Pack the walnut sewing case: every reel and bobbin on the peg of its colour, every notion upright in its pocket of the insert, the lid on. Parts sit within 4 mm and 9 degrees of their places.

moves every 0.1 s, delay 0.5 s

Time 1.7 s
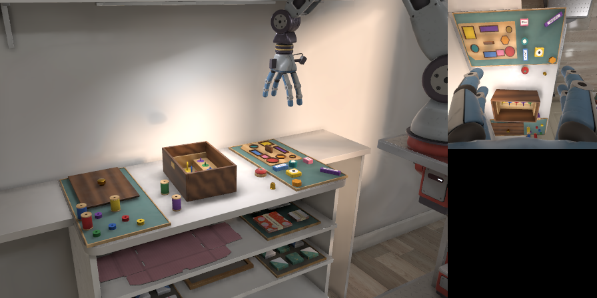C521 R550579595500600500548500412126t518426647i518574647m482574647r482426647e609455554

hold
B503500500
B512500500
B524500500
B536501499
B546501499
B555500499
B561500499
B566501498
B568502498
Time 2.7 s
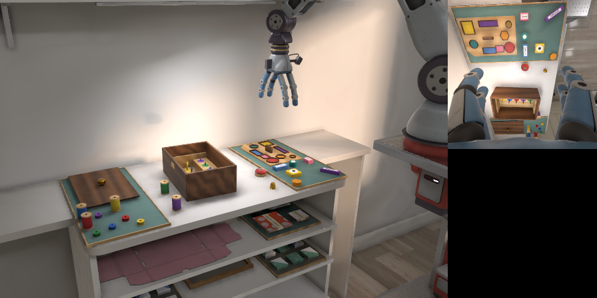C521 R543579591500600500548500412126t518426647i518574647m482574647r482426647e602455550

B569501499
B566501499
B562501499
B555501499
B547501499
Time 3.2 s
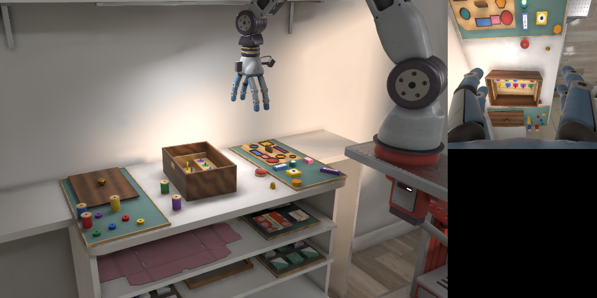C521 R512579574500600500547500412126t518426647i518574647m482574647r482426647e574455535

B537501499
B526500499
B514500500
hold
hold
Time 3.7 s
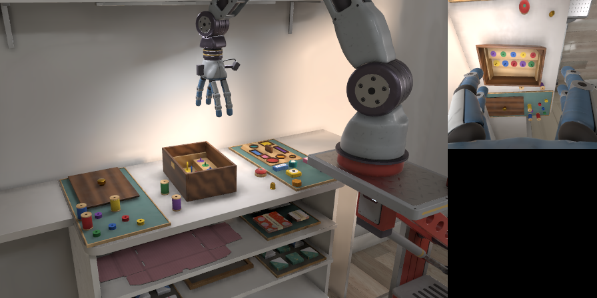C521 R489579561500600500547500412126t518426647i518574647m482574647r482426647e547455520

hold
hold
hold
hold
R500499500
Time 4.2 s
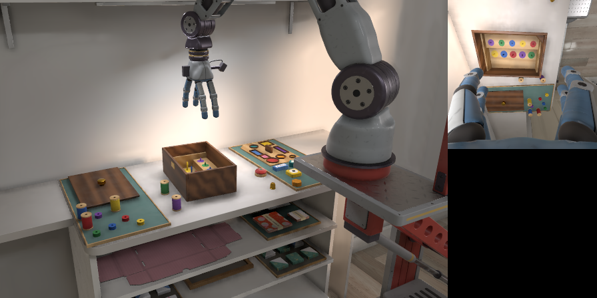C521 R482579558500600500547500412126t518426647i518574647m482574647r482426647e541455517

Re501503497
Re502505494
R500500500e502507493
Re503507492
Re503509491
Re503511490
R501499500e503512489
Re503513488
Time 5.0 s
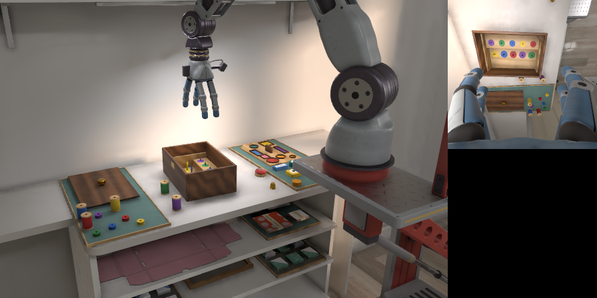C521 R482579558500600500547500412126t518426647i518574647m482574647r482426647e542456515

Re503515488
Re503516488
Re503516488
Re502516489
Re502516489
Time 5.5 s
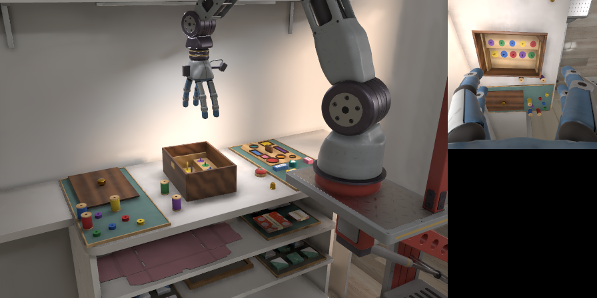C521 R482579558500600500547500412126t518426647i518574647m482574647r482426647e543462509

R500500500e502517490
Re502517490
Re502517490
R500501500e502518491
Re501519491
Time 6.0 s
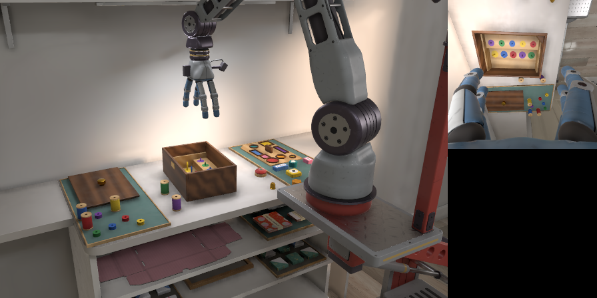C521 R482579558500600500547500412126t518426647i518574647m482574647r482426647e545470503

Re501516492
Re501512494
R500500500e500509496
Re500507497
hold
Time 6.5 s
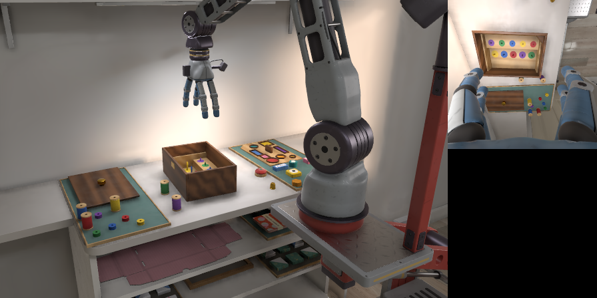C521 R482579558500600500547500412126t518426647i518574647m482574647r482426647e546480498

hold
hold
hold
R498497499t500502500i500498500m500498500r500502500
R495492498500501500500t500505500i500495500m500495500r500505500
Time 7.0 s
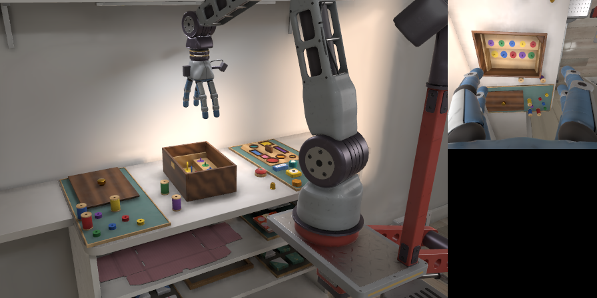C521 R482579558500600500547500412126t518426647i518574647m482574647r482426647e547484496

R488490496500503500500t500509500i500492500m500492500r500508500
R481491494500504500500t500510500i500490500m500490500r500510500
R474494491500505500500t500510500i500489500m500489500r500511500
R470496489500506500500t500507500i500489500m500489500r500511500
R467499489500509500500t500506500i500489500m500489500r500511500
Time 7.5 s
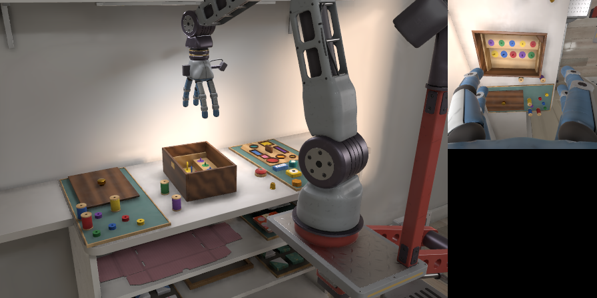C521 R481577558500600500546500411124t518430647i518570647m482570647r482430647e547484496

R466502489500512500500t500505500i500489500m500489500r500511500
R468510489500515500500t500506500i500489500m500489500r500511500
R471518491500517501500t500507500i500489500m500489500r500511500
R477526493500517501500t500508500i500489500m500489500r500511500
R482531494500515501500t500508500i500489500m500489500r500511500
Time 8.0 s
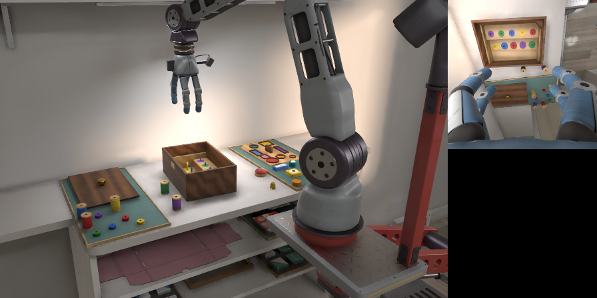C521 R467575552501600500535500406095t518443647i518554647m482554647r482446647e540486497

R487535495500513500500t500509500i500488500m500488500r500512500
R490535496500512500500t500509500i500488500m500488500r500512500
R492536498500511500500t500508500i500495500m500495500r500505500
R493536498500510501500t500509500i500495500m500495500r500505500
R494536498500509501500t500510500i500496500m500496500r500504500
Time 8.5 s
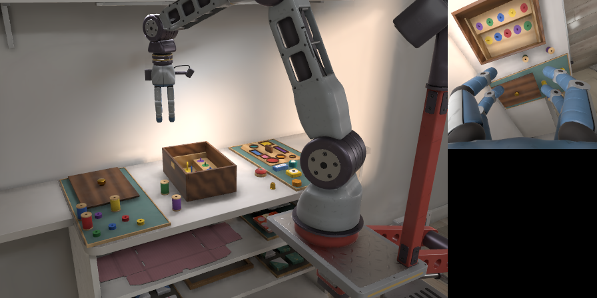C521 R455585548500600500509500400071t518453647i518539647m482539647r482461647e530490500

R496536498500508500500i500498499m500498499r500502499
R497537499500506500500t500508498i500486496m500486496r500514496
R498537499500505500500t500502500i500499500m500499500r500501500
R498535499500504501500t500502500i500499500m500499500r500501500
R499533500500503501500i500505502m500505502r500495502
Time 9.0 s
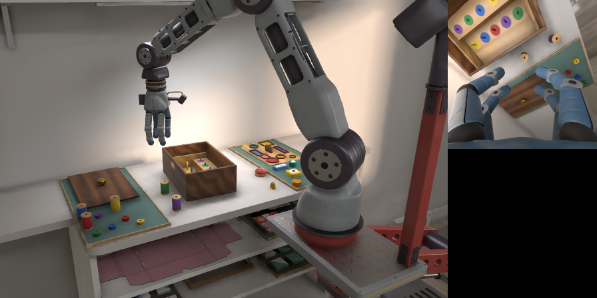C521 R450603547500600500490500401046t518466647i518529647m482529647r482471647e521494504

R500528500
R500523500t500501500
R500515500i500501500m500501500r500499500
R500510500
R500505500
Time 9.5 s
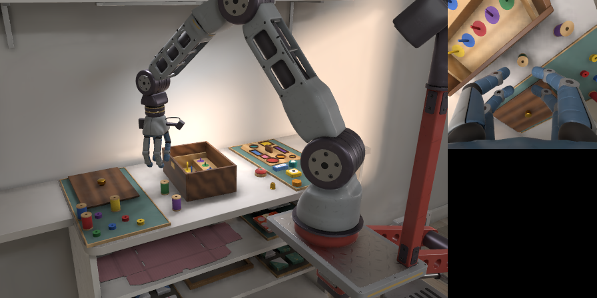C521 R449622546500600500481500402036t518473647i518524646m482524646r482476646e513500508

hold
R500501500
hold
hold
hold
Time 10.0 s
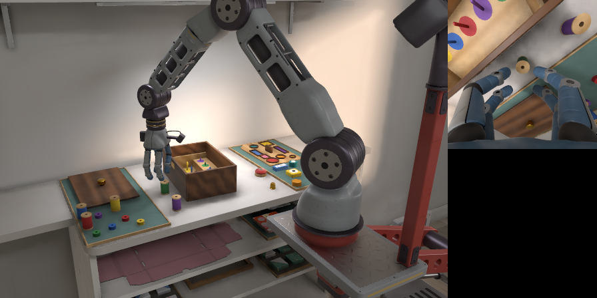C521 R449630546500600500481500402037t518474647i518526647m482526647r482474647e510503511

hold
R500506500
R500512499
R500515499
R499512500
R499510500
R500508500
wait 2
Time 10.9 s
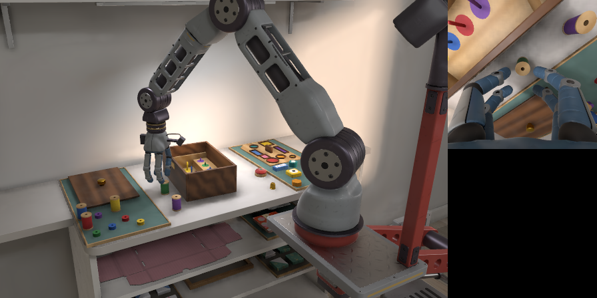C521 R449633546500600500481500402037t518474647i518526647m482526647r482474647e508505512

hold
hold
Rt500502500i500498500m500498500r500502500
Rt500505500i500495500m500495500r500505500
Rt500505500
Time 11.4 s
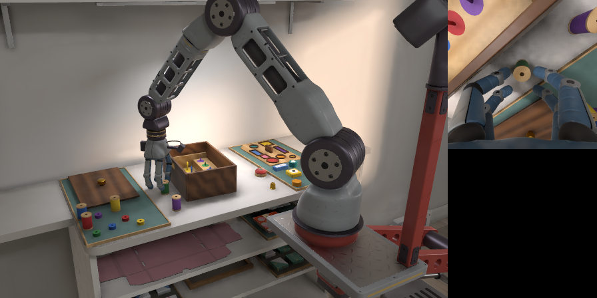C521 R449637546500600500481500402037t518474647i518526647m482526647r482474647e507507512

Rt500505500i500495500m500495500r500505500
Rt500501500i500498500m500498500r500502500
Rt500505499i500492498m500492498r500508498
Rt500509496i500486495m500487495r500513495
Rt500512496i500483494m500484494r500516494
R500499500
R500493500t500512496i500483494m500493498r500507498
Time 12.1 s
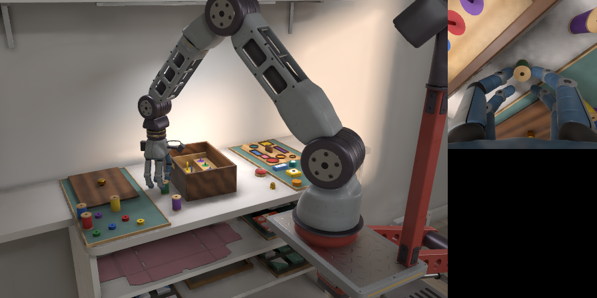C521 R449637546500600500481500402026t518479647i518521647m482521647r482479647e507506512

R500485500t500511496i500484494m500497499r500503499
R501475500500502500500t500510497i500486495m500499500r500501500
R502468500500504499500t500508498i500487496m500501501r500499501
R506459501500511499500i500489497m500502501r500498501
R511455501500519500500t500507498i500490497m500503501r500497501
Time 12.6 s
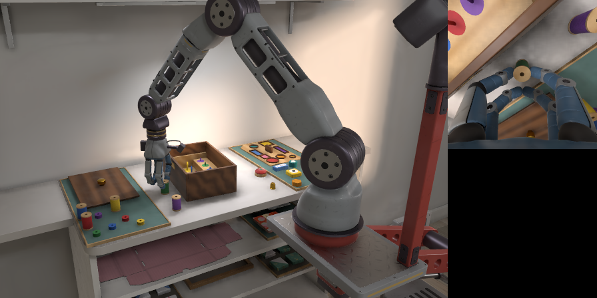C521 R449636546500600500481500402022t518481646i518519646m482507642r482493642e507506512

R520456503500526500500t500506498i500492498m500504501r500496501
R528463503500531500500t500504499i500494499m500505502r500495502
R536475505500533500500i500495499m500505502r500495502
R542485506500532500500t500503499
R545495506499527499500
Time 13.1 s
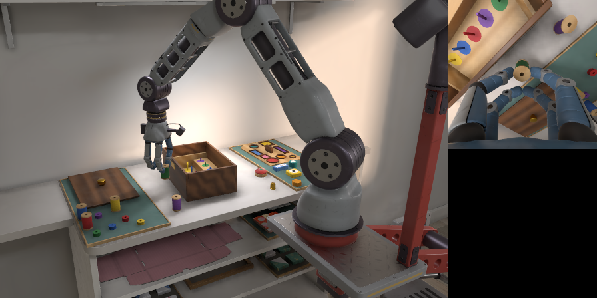C521 R452618547500600500466500406023t518481647i518520646m482508643r482492643e517498507

R546501506500522499500
R539507505500518500500i500494498
R531510504500516500500t500504499i500493498m500499500r500501500
R519511502500511499500
R509510501500505499500t500505498
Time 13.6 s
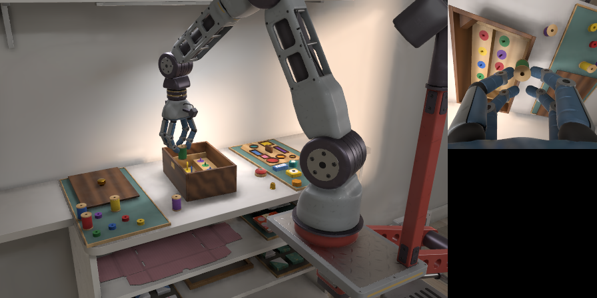C521 R470606549500600500422500437024t518480647i518520647m482514645r482486645e533489502

R503507500500502500500
R501504501500501500500
Rt500504499i500494498m500501500r500499500
Ri500493498m500500499r500500499
Rt500505499
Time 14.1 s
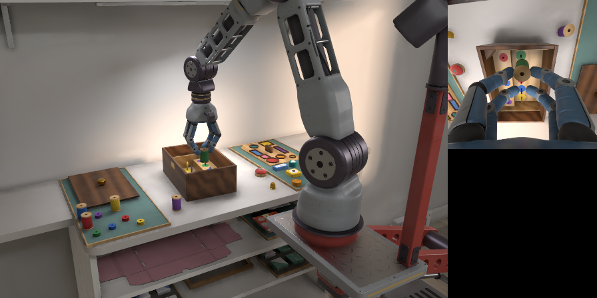C521 R484611551500600500409500458023t518480647i518520647m482513645r482487645e539487502

Ri500492497m500499499r500501499
Rt500507498i500491497m500498500r500502500
Rm500498500r500502500
hold
Rt500506498i500492498
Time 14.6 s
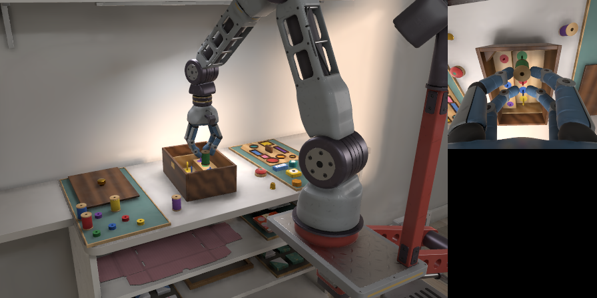C521 R484612551500600500409500458023t518480647i518520647m482513644r482487644e538488503

R500501500t500504499i500494499m500502501r500498501
R500506500i500495499m500504501r500496501
R500512500t500503499i500496499
R500520500m500504501r500496501
R501527500500500499500i500496499
R501531500t500504498i500494498m500499500r500501500
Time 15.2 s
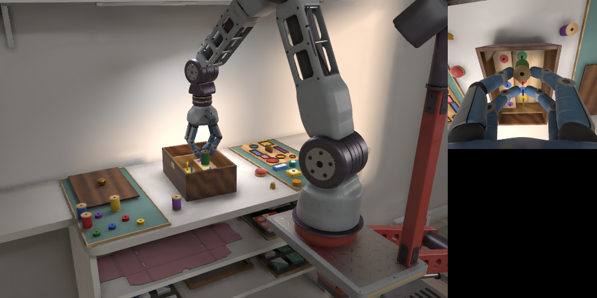C521 R484612552500600500409500458023t518480647i518520647m482511644r482489644e538488503

R500531500501500499500t500505498i500493497m500497499r500503499
R500527500t500506498i500492497m500496499r500504499
R500523500t500507498i500490497m500495498r500505498
R500516500t500508497i500489496m500495498r500505498
R500511500i500488497
